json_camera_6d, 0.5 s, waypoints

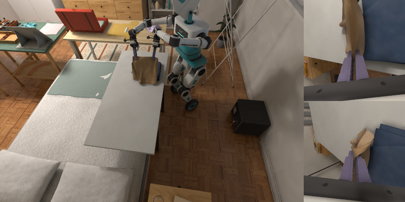R -161 -428 1679, 13 98 12, 18 -14 97, 7. L 13 -418 1660, -17 92 36, 7 -35 93, 7. Base. Camera 2039, -4 -60 -80
{"right": {"position": [-0.161, -0.428, 1.679], "rotation": [-0.974, 0.110, 0.196, 0.180, -0.142, 0.973], "gripper": 0.007}, "left": {"position": [0.013, -0.418, 1.660], "rotation": [-0.983, -0.181, 0.006, 0.070, -0.353, 0.933], "gripper": 0.007}, "base": [0.000, 0.000, 0.000]}

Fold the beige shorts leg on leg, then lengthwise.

{"right": {"position": [-0.155, -0.412, 1.666], "rotation": [-0.975, 0.137, 0.177, 0.157, -0.147, 0.977], "gripper": 0.005}, "left": {"position": [0.020, -0.407, 1.651], "rotation": [-0.988, -0.156, -0.014, 0.043, -0.355, 0.934], "gripper": 0.006}, "base": [0.000, 0.000, -0.051]}
